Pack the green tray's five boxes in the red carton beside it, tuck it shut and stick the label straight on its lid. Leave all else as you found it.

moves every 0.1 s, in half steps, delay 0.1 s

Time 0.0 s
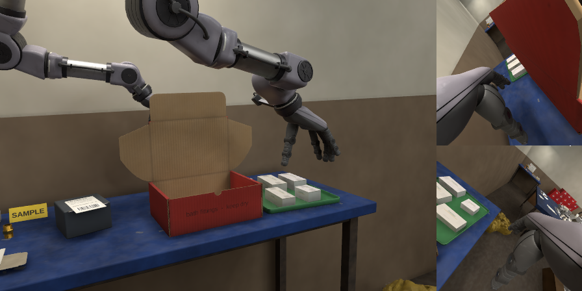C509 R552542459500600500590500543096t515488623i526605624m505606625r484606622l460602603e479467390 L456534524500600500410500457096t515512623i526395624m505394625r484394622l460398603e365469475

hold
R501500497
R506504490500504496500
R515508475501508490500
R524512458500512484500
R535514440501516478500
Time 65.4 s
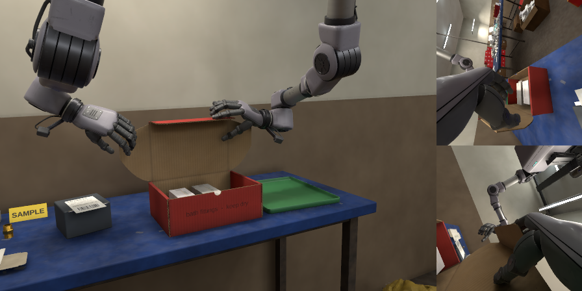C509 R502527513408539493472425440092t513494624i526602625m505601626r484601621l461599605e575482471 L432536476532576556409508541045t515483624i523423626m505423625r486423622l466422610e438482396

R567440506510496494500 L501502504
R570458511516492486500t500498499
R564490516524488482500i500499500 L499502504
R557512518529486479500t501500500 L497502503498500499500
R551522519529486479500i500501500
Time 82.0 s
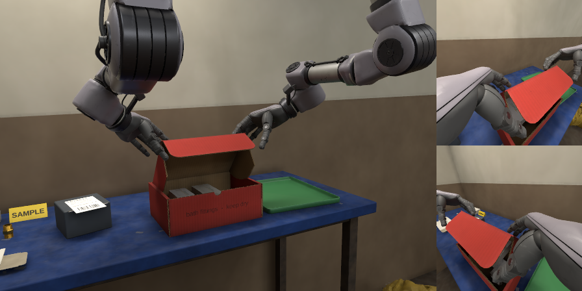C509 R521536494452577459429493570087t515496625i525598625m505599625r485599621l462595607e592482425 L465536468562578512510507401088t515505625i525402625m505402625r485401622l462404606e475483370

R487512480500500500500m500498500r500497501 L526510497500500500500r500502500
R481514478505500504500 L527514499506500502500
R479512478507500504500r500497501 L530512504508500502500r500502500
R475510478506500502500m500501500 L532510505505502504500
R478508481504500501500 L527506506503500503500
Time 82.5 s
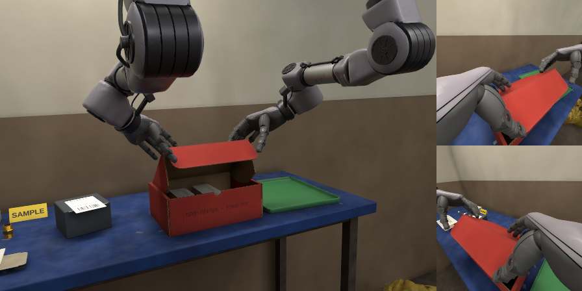C509 R517538489452578460430493571086t515496625i525598625m505597625r485599622l462595607e587482419 L471538467562578512510507401087t516504624i525402625m505402625r485402621l462404606e483482371

R486504490r500497500 L513504504502500501500
L506502502
Lr500502501
hold
R502502499503498503500t500501500i500497500m500498500r500499500l501497501 L501502498504500501500t499496500i500503500m500503500l500502501
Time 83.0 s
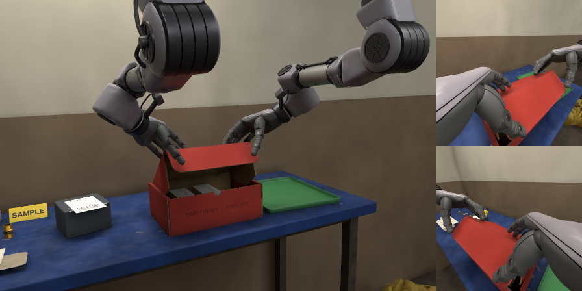C509 R514539487451578461430491570086t515496625i525598625m505598625r485597622l462595607e583482417 L474539468561578513510509401087t516504624i525402625m505402625r485403622l462404606e487482372

R504510501516498509500t500505500i499494500m500494500l501495502 L501510498516500509500t499493500i499506500m500506500r500500499l501505502
R506516502528498512500t500508500i499491500m500491500r500501500l501495502 L501516498527500514500t500494500i499509500m500509500r500499500l502507503
R504520501529498515500t500510500i500495500m500495500r500501500l500499500 L499520498531500515500t500494500i500505500m500505500r500499500l501503501
R504522501529500515500t500503500i500495500m500501500l500501500 L498522499529500515500t500494500i500505500m500499500l501503501
R503520503529502515500t500503500 L498520499527500514500t500491500m500501500r500501500l501504501
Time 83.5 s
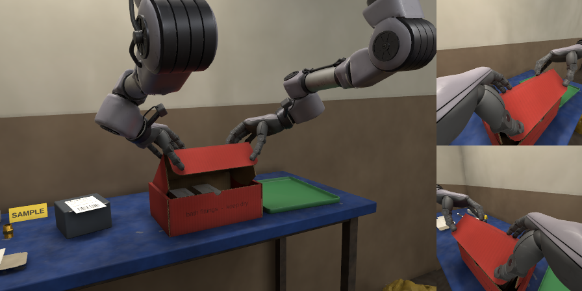C509 R515542487445580474430474566072t515503625i524589625m505592625r485598622l463588609e587481416 L474542468554580527508527404072t515497624i524411625m505409625r485402622l463410609e486480368

R502518501527500514500i500498500m500499500r500499500l500501500 L499518498528500512500
R503516497527500514500t500506500i500497500m500496500 L499516496530500513500t500493500i500504500m500505500l501503499
R504516499528500512500i500496500 L497516497527500514500t500494500i500506500m500505500r500501500l500501499
R504518501t500505500i500495500m500496500r500499500 L498518499514500508500i499507500m500504500l500502499
R501518504506500502500t500505500i500494500m500496500 L497520503t499495500m500503500l500502499
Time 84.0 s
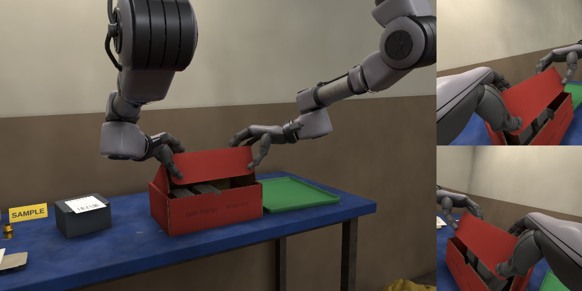C509 R515547488435576495435448556065t516509625i524588625m505590625r485597622l463588609e593480418 L473547468544576547503552414062t516490624i524413625m505412625r485403622l465418610e480480364

R497520503t499505500r500499500 L497520503502500501500t499494500m500503500r500501500
R498520501t499505499i500495500m500497499r500499500 L498520501t499494500i500505500m500503500l500502500
R501518498502500501500t500505499i500495500m500497499 L500520500502500501500m500503500
R503516497503500503500t500505499i500495500m500497500r500499500 L501518496504500501500t499497500l500502500
R504518495505500504500t500504500i500494500m500496501r500499500 L504516495505500504500t500498500i500502500
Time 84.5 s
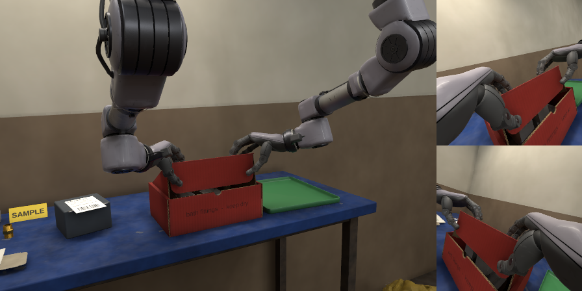C509 R515552488434575498436446554054t515514624i524582625m505585625r485596622l463588609e592481421 L473552469543575550502555416055t515487624i524418625m505416625r485405622l465421609e477481366

R501514496506500502500r500499500 L504514495505500504500t500499500i500501500m500501500
R501508498t500501500i500496500m500498500 Lt499500500
Rt499500500i500498500r500499500 Lt500501500
Ri500499500 Lt500499500i500501500m500501500l500501500
Rt499500500
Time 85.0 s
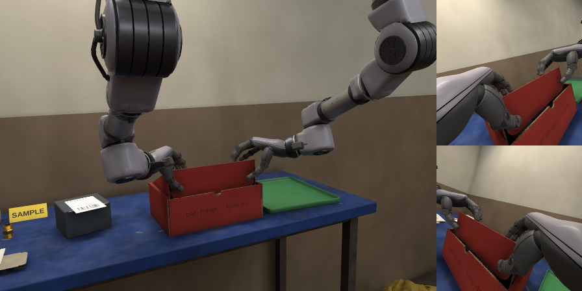C509 R516554488433574500437443552052t516514624i524580625m505583625r485594622l463588609e592481423 L473554468542574553501557418054t515487625i524419625m505417625r485405622l466422609e475482366

Rt500499500 Lt500499500
R501502498i500499500m500499500 L500502500498500499500
R500506494495502495500t500501500i500499500m500499500 L503506497492498500500t500499500m500501500
R501508490488504490500t500501500i500501500m500501500r500501500 L506508493486498498500t500501500i500499500m500499500l500499500
R501508488487504488500t499500500l500501500 L509506490482498497500r500499500
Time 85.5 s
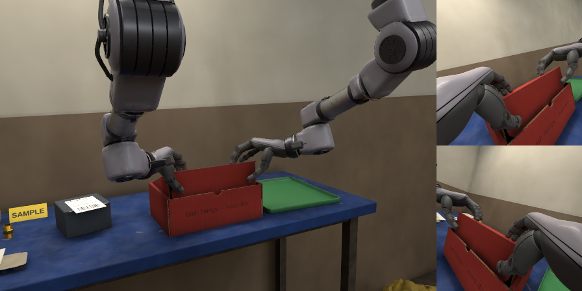C509 R516555487435576499436446555053t516513624i524580625m505583625r485594622l463588609e592481422 L474555467542576550502554416054t515488625i524419625m505417625r485405622l466423609e476482366

R502506486485502485500t500499500i500502500m500501500r500502500l500502499 L510506488480496496500t500501500i500498500m500499500r500498500l500498500
R502506484483502485500t500499500i500502500r500502500 L510508486478496498500t500501500i500498500m500499500r500498500
R505506483483502485500t500496500i500504500m500502500r500504500l499504498 L510508486476498497500t500504500i500496500m500497500r500496500l499497500
R505506483484500483500t500492500i501507500m500506500r499507500l499507498 L511506484476500497500t500508500i501492500m500493500r499493500l498489499
R505506483483498481500t500489500i501510500m500510500r499507500l498509496 L511506484476502497500t500510500i501490500m500489500r499493500l498489499
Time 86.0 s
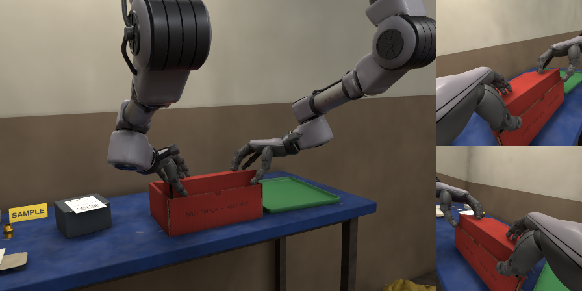C509 R517557482447584487430466563064t515509624i524586625m505589625r484600622l463589609e586480414 L477557463544584533505534406066t515492625i524414625m505410625r484399622l464415609e486480366

R505506483483496481500t500488500i501511500m500513499r499507500 L510506486473504499500t500511500i501489500m500486499r499494500l498489497
R506508485483494481500t500490500i501509500m500513499l498510496 L508506488471506498500t500509500i501492500m500488499r500497500l499493497
R508508488481494480500l498509496 L508508488472508496500m500494500l499495498
R505508491480494482500m500499500 L505510489476506497500m500503501
R504510495489496488500m500494501r500498501l499503499 L502510494486504498500l499497499
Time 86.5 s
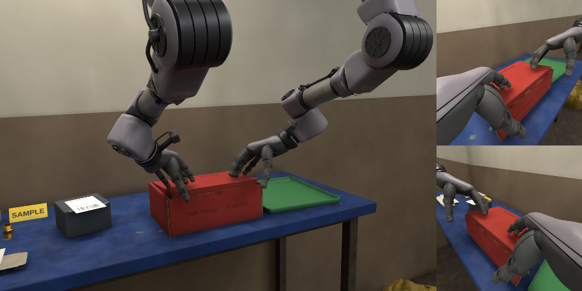C509 R519559478461588471424488564091t515495624i525598625m505605625r484608621l461600604e581480412 L478559459546588512502512401091t515505625i525402625m505396625r484391621l462404606e491480370

R502512499l500499500 L501510498m500505500r500503501
R501510498r500497501 L501508498r500503501l500501500
Rl500499500 L500506500m500501500r500503500
Rr500496501
Rl500501499
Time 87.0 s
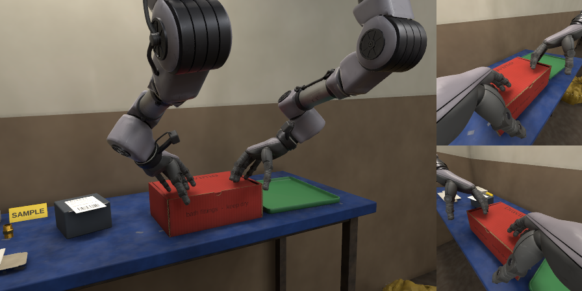C509 R520561478465588468423492563089t515495625i525599625m505599626r484607622l462596606e579481413 L479561458547588508500509400089t515505625i525402625m505401625r484394621l462404606e491480372

hold
Lr500501501
R500498500t500502500i500498500m500498500r500496500l501497501 L499494498498498499500t500499500i500502500m500502500r500504501l503513504
R500488500t500506500i499494500m500495500r501494500l501494502 L495472496497496497500t500495500i499506500m500506500r501507500l503516504
R498478499500498500500t500509500i499491500m500492500r501492500l502492502 L487458496494494492500t500492500i499509500m500509500r501509500l503516502
R495468503503496503500t500510500i499490500m500490500r501491500l501493500 L473468494490486485500t500490500i499510500m500510500r501510500l502512500
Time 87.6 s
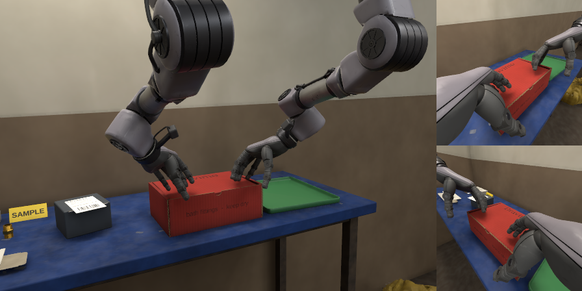C509 R520559477465588468423492563080t515499625i525594626m505596625r484601622l464586610e579481412 L478557458548587507503507400081t515501625i525406626m505405625r484400622l464417609e492480371

R489466509505492505500t500510500i499490500m500489500r501490500l501494499 L460486489488480478500t500490500i499510500m500510500r501510500l502510500
R488472511506488508500t500510500i499490500m500489500r501490500l501494498 L458500486486478475500t500490500i499510500m500510500r501510500l501505500
R485480515508486509500t500510500i499490500m500489500r501490500l501494499 L458508488484478475500t500491500i499510500m500511500r501510500l501505500
R487486515508486509500t499510500i499490500m500489500r501490500l502492500 L462510489484476475500t500491500i499510500m500511500r501511500
R485492515510486509500t499509500i499490500m500489500r501490500l502491500 L460510489486476475500t500491500i499511500m500511500r501511500
